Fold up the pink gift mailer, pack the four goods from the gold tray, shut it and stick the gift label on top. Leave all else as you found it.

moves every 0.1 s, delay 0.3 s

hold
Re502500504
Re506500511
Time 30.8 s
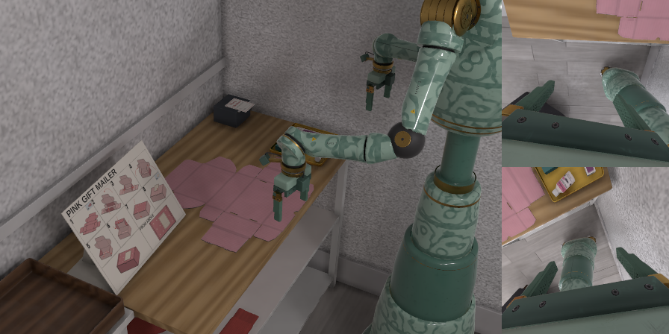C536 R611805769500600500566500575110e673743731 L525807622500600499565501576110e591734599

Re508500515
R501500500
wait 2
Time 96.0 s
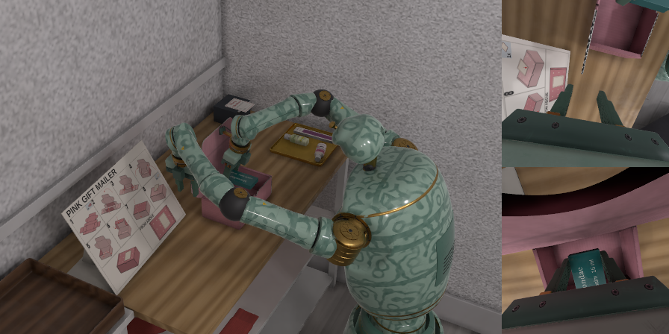C536 R481849720477597512550500587054e558791745 L449835679505599509587500450045e487797616

hold
hold
hold
R500515501
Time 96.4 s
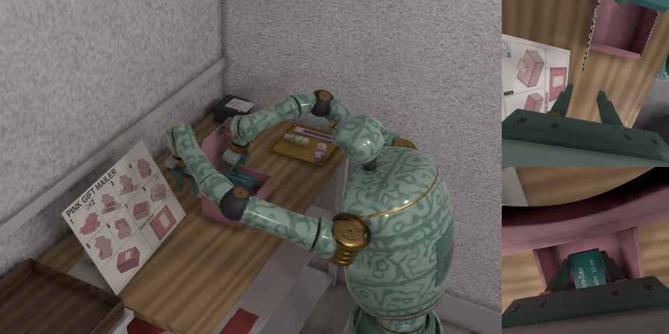C536 R480849721477597512550501587054e558792745 L448835678505599509587500450045e487797616

R498530502
R496538502
R496536502
R498532502
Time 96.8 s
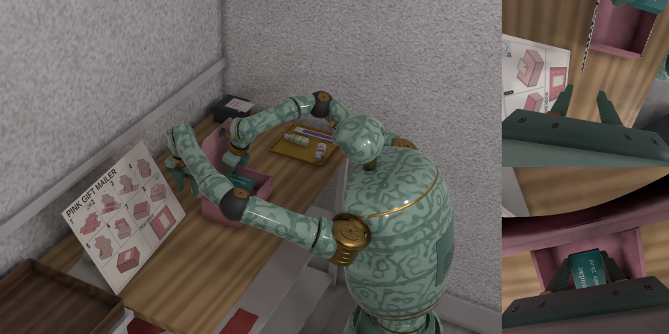C536 R480853721477597512550500587054e557793746 L449835678505599510587500450045e487797616

R499527501
R499520500e496508498
R500515500500500500510
R501508500
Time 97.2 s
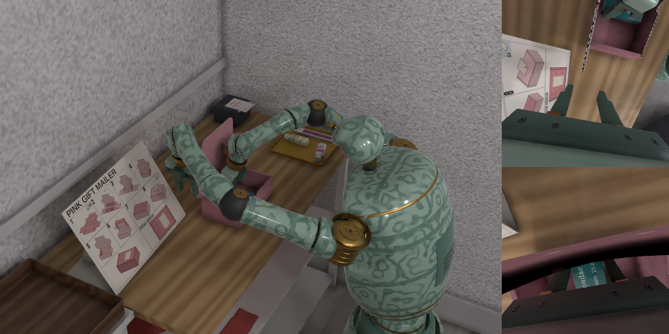C536 R478868722477597513550500587054e555802747 L448835678505599509587500450045e487797616

hold
hold
R500495500
R500477500
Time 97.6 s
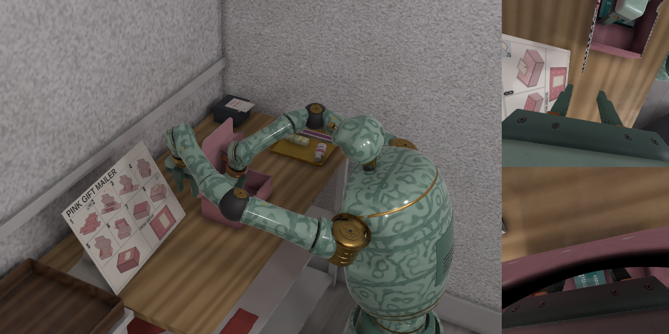C536 R478874722477597512550500587064e554805746 L448835678505599509587500450045e487797616

R501457500
R503448501
R506453506
R516468521499501498500
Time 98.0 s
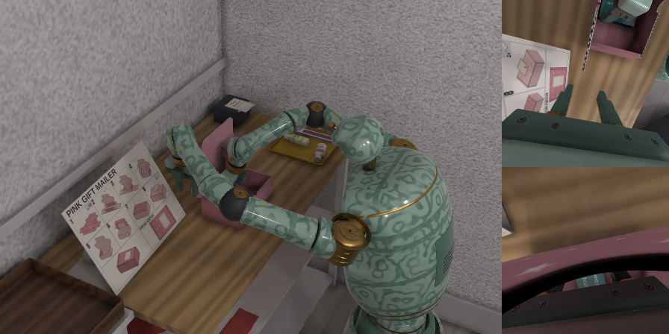C536 R478868722477597512550501587064e554803746 L448835678506599509587500450045e487797616

R527483536499500497500
R535493547498500496500
R539499552498500496500
R540501554498500496500
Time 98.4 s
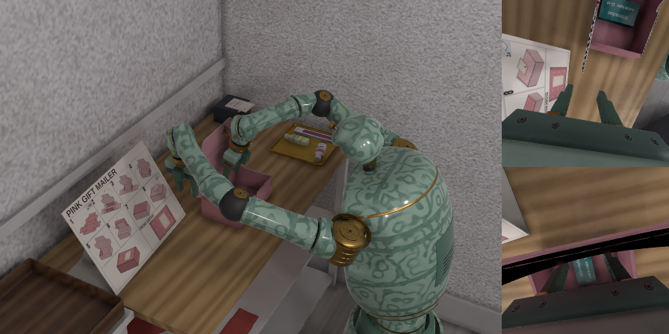C536 R483851728479597512550500587064e559794749 L448835678506599510587500450045e487797616

R540501554498500495496e541501533
R540501554498500495500 Le501495501
R541501554498500495496
R541501554498500495500 L501499500
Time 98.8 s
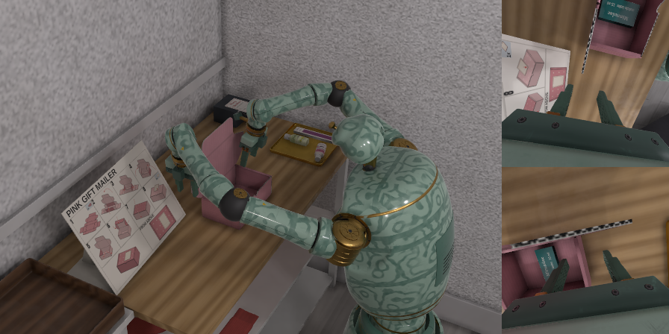C536 R499850749483598509550501587064e575794765 L448835678505599509587500450045e487797616

R541501554498500495500
R540501554498500496500
R541501554498500496500
R541502555498500495500
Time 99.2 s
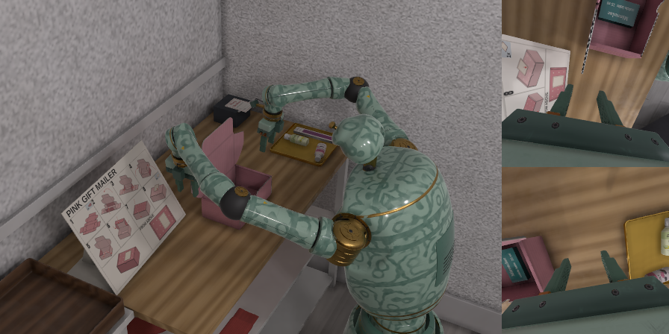C536 R516851772489599505549501587057e592796776 L449835678505599509587500450045e487796616

R541502555498500495500
R540502554499500495500
R538504550499500496500
R528518537499501497500
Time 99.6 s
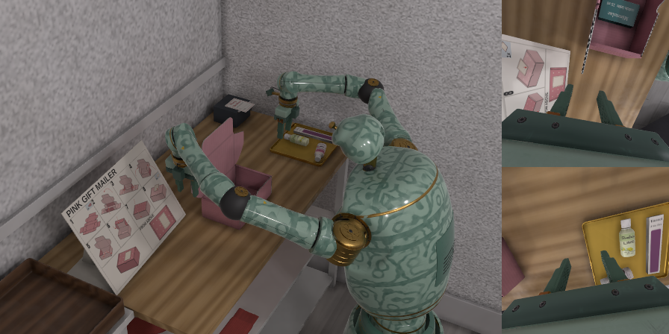C536 R533851794494600502549501587057e606800782 L449835678505599509587500450045e487796616

R516530522
R507524510500500498500
hold
R501500499501500500500
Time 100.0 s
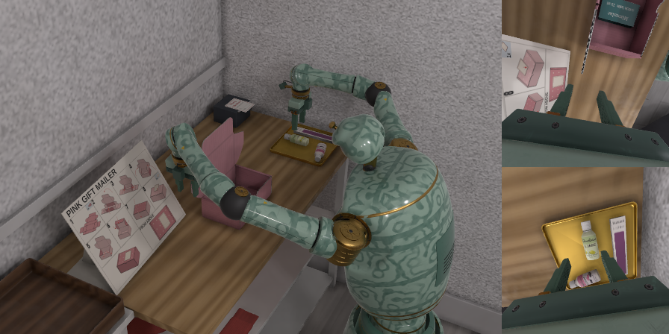C536 R547856812499600499550501587057e614805784 L449835678505599509587500450045e487796616

R501499499
hold
hold
hold
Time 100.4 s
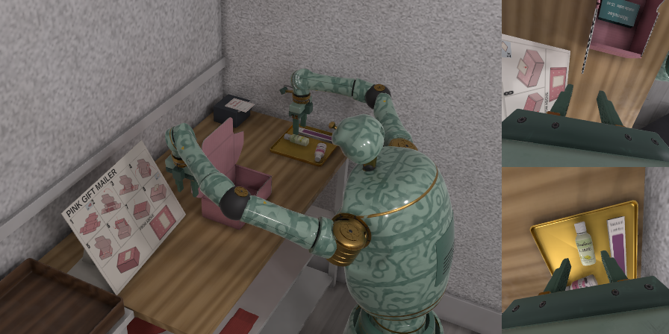C536 R548861813500600500549500587057e614808785 L449835678505599509587500450045e487796616

hold
R501498499
hold
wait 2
R501516501
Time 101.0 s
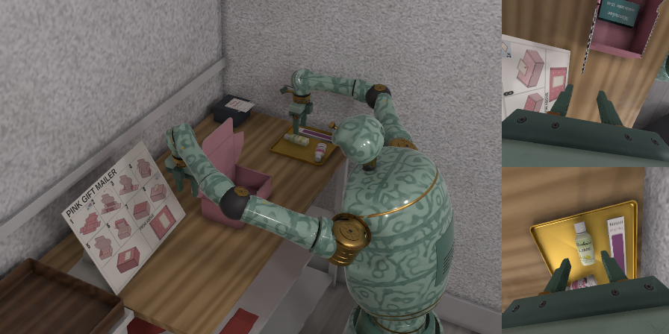C536 R548860813500600500550500587057e614808785 L449835679505599509587500450045e487796616

R501531501e501508501
R501533501e501509501
R500524500500500500487
R501514499
R500504499500500501488
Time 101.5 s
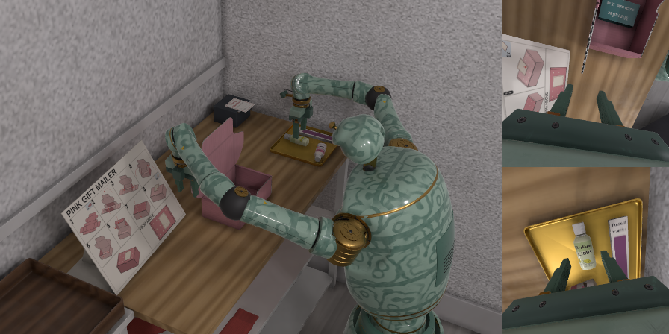C536 R548867814500600500550500587057e615810785 L449835678505599509587500450045e487796616

hold
R501495500
R500476500
R500455499500500500496
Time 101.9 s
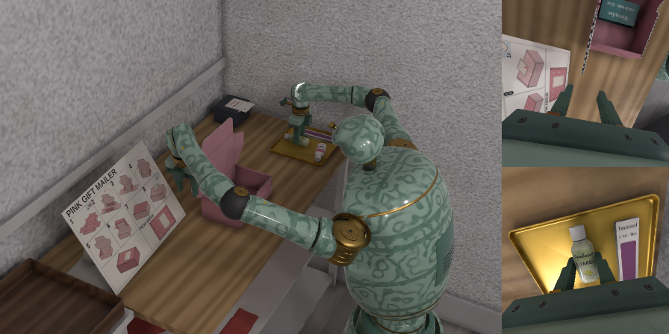C536 R548874814500600500550500587035e614812785 L448835679505599509587500450045e487796616

R499446496
R496450491
R488463478
R480476464
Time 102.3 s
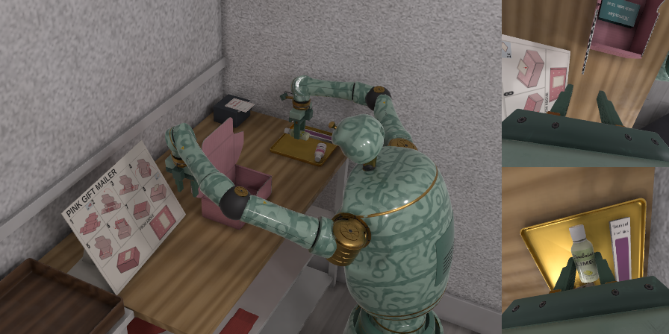C536 R548865814499600500550501587034e615809785 L448835679505599509587500450045e487796616

R474488451499500500500
R469495442e482486492
R467499439
R466499438498500501500
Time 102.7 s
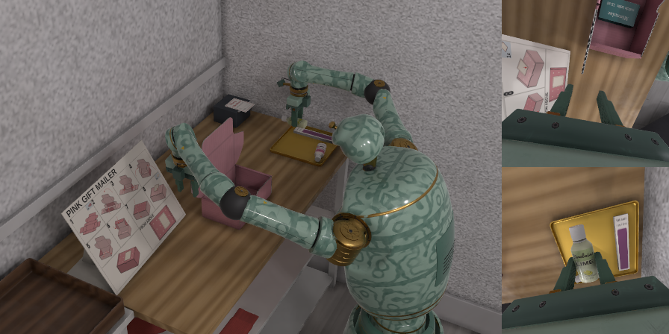C536 R543849805500600500550500587034e612802783 L449835679505599509587500450045e487796616

R466499438
R466499438
R466499438499500501500
R466500437
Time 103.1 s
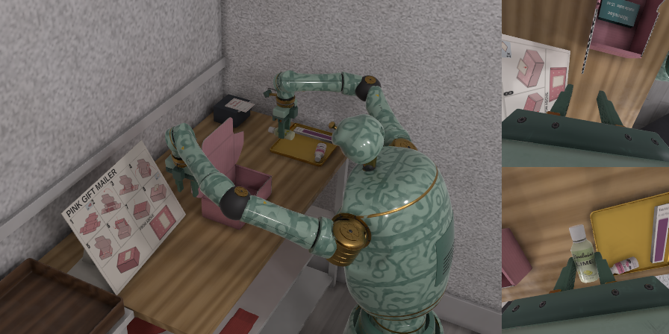C536 R529848781499600499550502587034e602796780 L448835678505599509587500450045e487796616

R466499437498500502500
R466499438
R466499439
R466499438499500501500
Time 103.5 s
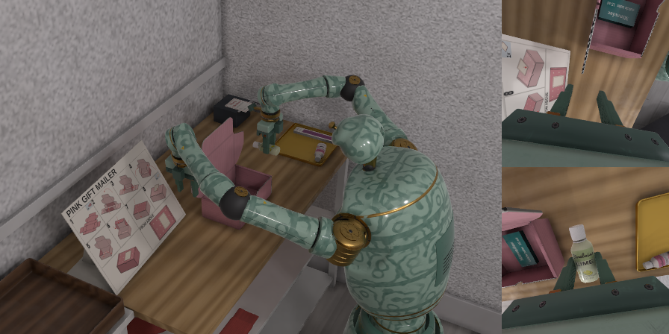C536 R514848755499600498550503587034e585792772 L448835678505599509587500450045e487796616

R465499438498500502500e462497456
R464499439
R463501439e464513449
R465504444499500502500e466523451
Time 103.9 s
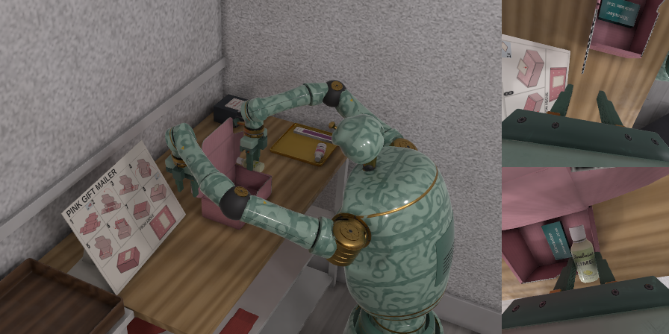C536 R499847730498600496550504587034e568790757 L448835678505599509587500450045e487796616

R478503465e479517468
R492501487
hold
hold
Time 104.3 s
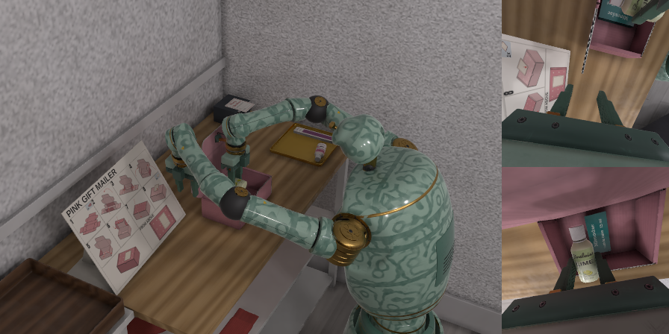C536 R484848705497600494550506586034e552795736 L448835678505599509587500450045e487796616

hold
hold
R500514500
R500530500
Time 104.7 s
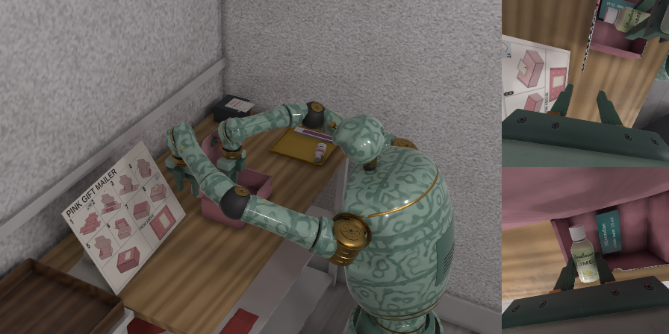C536 R481849702496600494550507586034e550796733 L449835679505599509587500450045e487796616

R500538501
R500535501
R500530501500500500500
R500526500
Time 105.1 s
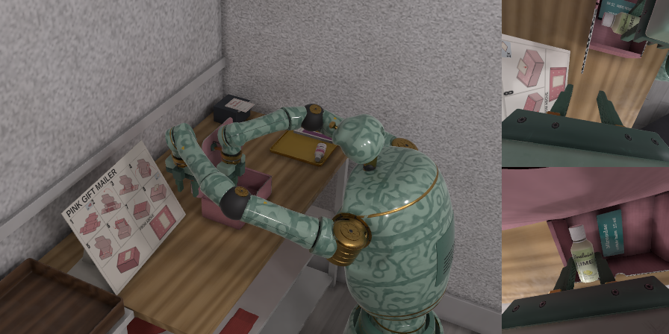C536 R481855702496600494550507586034e549800734 L449835678505599509587500450045e487796616

R500520500
R501515500500500500510
R501508500
hold
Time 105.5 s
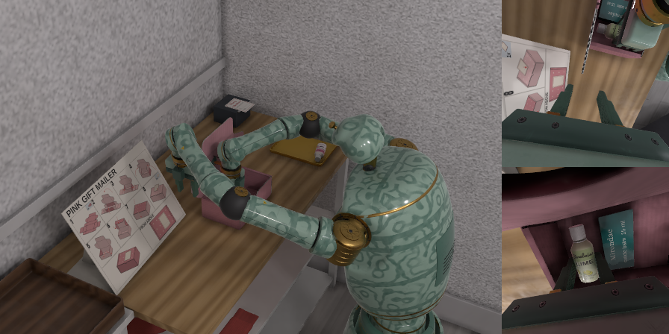C536 R481869702497600494550507586034e548807736 L448835678505599509587500450045e487796616

hold
R501495500
R501476500
R501455500
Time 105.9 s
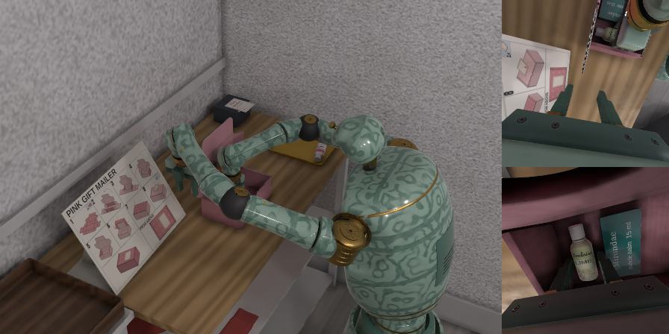C536 R481873702497600494550507586044e548810736 L448835678505599509587500450045e487796616

R503447503500501500500
R508453508501503499500
R521470524501510497500e516472518
R534486540502516495500e525475534
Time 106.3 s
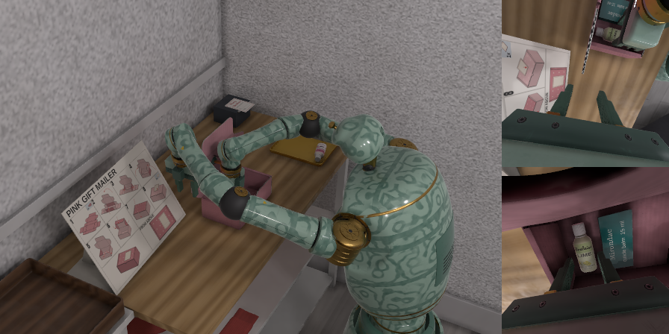C536 R481864702496600494550507586044e549805736 L448835679506599509587500450045e487796616

R542496551502519493500e530483542
R544499553503520492505
R545501554503521492500
R546501554503522493500
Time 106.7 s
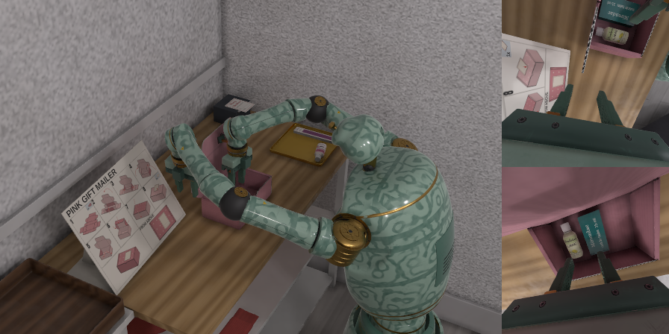C536 R489850712499600496561504579044e556794743 L448835678506599509587500450045e487796616

R547501555503522492500
R546501555503522492500
R546501554503521492500
R546501554503521492507e539503525
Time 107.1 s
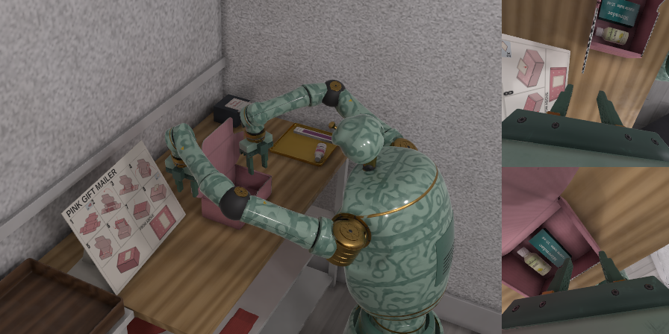C536 R508850734508600498582495557049e571788760 L448835678506599510587500450045e487796616

R546501554503521492500e538507523
R546501555503522492500e537512522
R546501554503522492500e536511518
R546502554504521492500e533512515
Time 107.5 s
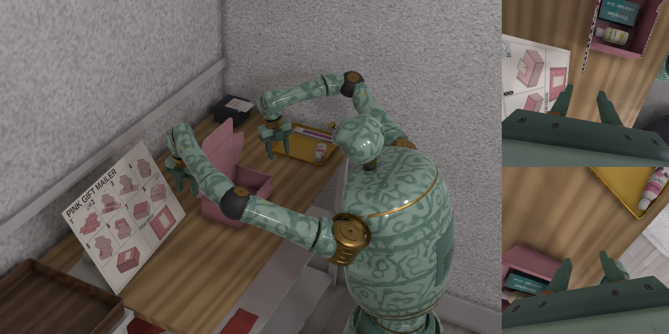C536 R527850756518598498594484529056e588787771 L448835678505599510587500450045e487796616

R546502554504521492500e530511512
R544505551503520493500e528512510
R537518535502514495500
R529530518502508496500
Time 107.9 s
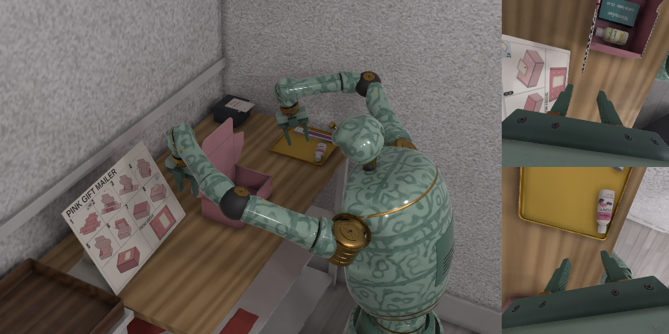C536 R547851779527596495596473498056e604792779 L449835678505599509587500450045e487796616

R516523507
R506508502501501499500
hold
hold
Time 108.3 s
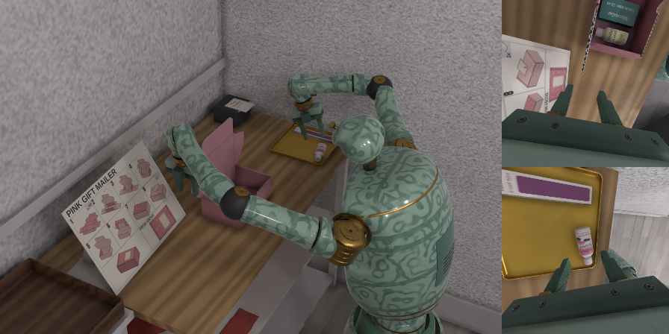C536 R562858794532594491591466477056e614798782 L449835679505599509587500450045e487796616

R505515498500502500500
R510529497500504500500
R512530498
R509523498500501501487
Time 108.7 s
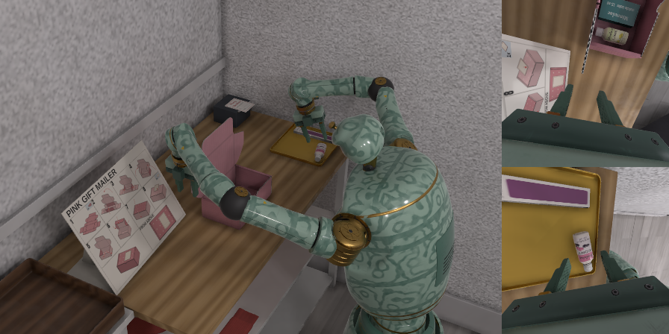C536 R564860794533594491591466476056e615799783 L448835678505599509587500450045e487796616

R505513498
hold
hold
R501499499500500500487
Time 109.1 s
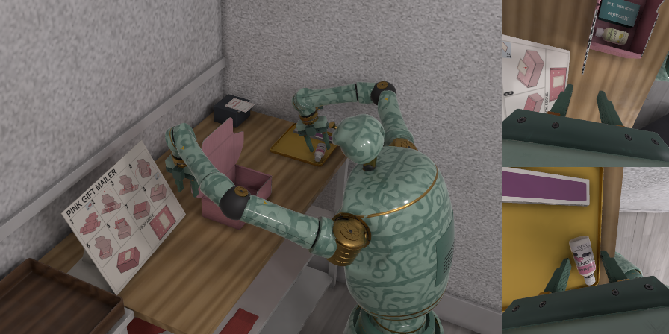C536 R567872793533594490590466473045e619805784 L449835679505599509587500450045e487796616

hold
R500495499
R500477500
R500458500
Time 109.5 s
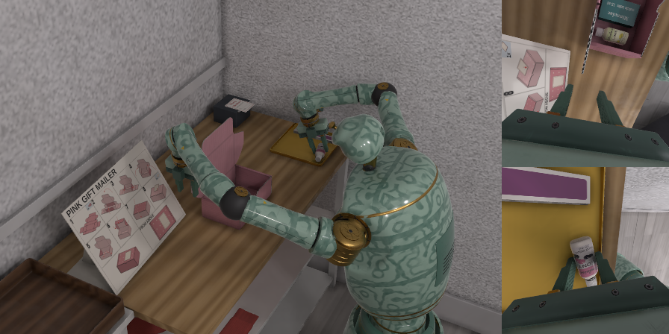C536 R568873793532594490590466473037e619806784 L448835678505599509587500450045e487796616

R498449497500499500490
R494452493500497500500
R483464485499491501500
R471477475498485503500
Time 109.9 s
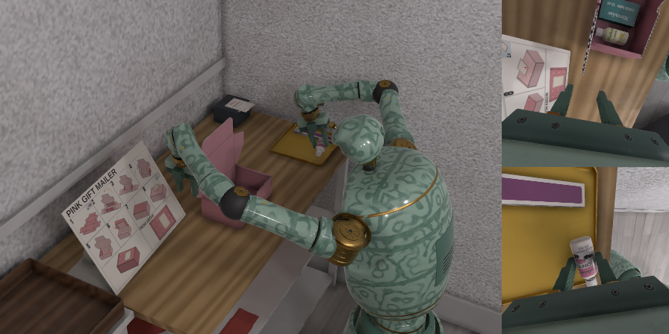C536 R568864793532594490590467473037e620802784 L448835679505599509587500450045e487796616

R459489465498479504500
R452496459498475505500
R449500457498473506500
R449501457497473506500
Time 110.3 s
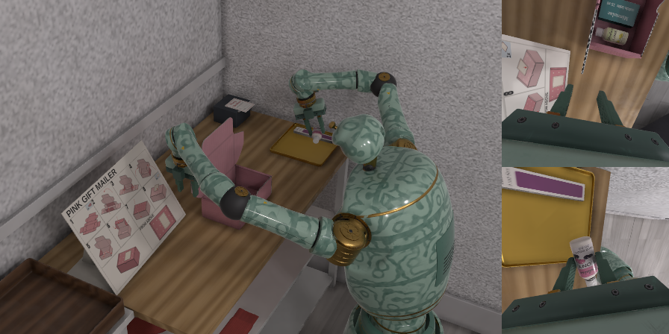C536 R561849787531595493594468485037e615793781 L449835679505599509587500450045e487796616

R449501456497474506500
R449500456497474507500
R449500456498473507500e457510482 Le500500500
R449500456498473507500
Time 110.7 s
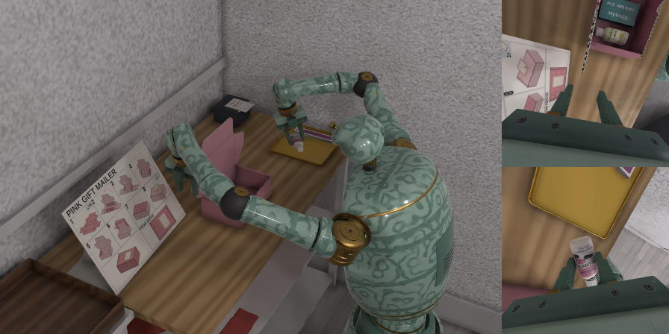C536 R539848770525597501594475522037e597791776 L449835679505599509587500450045e487796616

R448501457497473506500
R448500457497473506500
R449500456498473507500
R453500459498475507500
